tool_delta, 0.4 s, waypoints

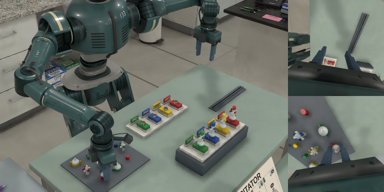R -118 915 922, 0 100 0, 46 0 -89, 25. L 277 759 1488, 0 100 -1, 73 0 -68, 60. Base. Camera 946, 1 55 84, 100 -1 0

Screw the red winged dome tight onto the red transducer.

R569459455500499446490 L500500500 B500500500
